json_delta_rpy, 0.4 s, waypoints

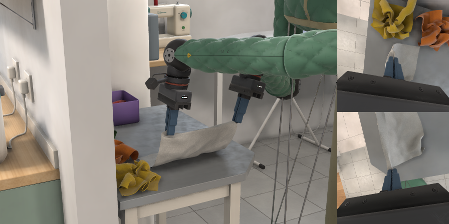R 463 192 118, 33 11 -94, 17 -98 -6, 2. L 681 231 118, 16 2 -99, 17 -99 0, 2. Base. Camera 1019 1442 560, -25 -92 -30, -96 27 -2

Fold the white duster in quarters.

{"right": {"position": {"x": 11.4, "y": -48.7, "z": 55.7}, "rotation": {"roll": 3.6, "pitch": -1.4, "yaw": -0.5}, "grip": 0.00}, "left": {"position": {"x": 8.8, "y": -48.5, "z": 55.9}, "rotation": {"roll": 0.4, "pitch": -1.9, "yaw": -0.2}, "grip": 0.00}, "base": {"forward": 0.0, "left": -0.1, "turn_left": 0.0}}
